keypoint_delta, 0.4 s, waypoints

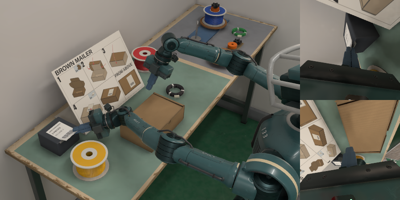R 5 933 1224, -37 91 -16, 80 23 -56, 0. L -283 1033 1067, -95 30 -7, 31 93 -20, 0. Base. Camera 1121, 0 63 77, 100 -1 0

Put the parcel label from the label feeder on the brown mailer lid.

R500500500 L510435499501503498499495500
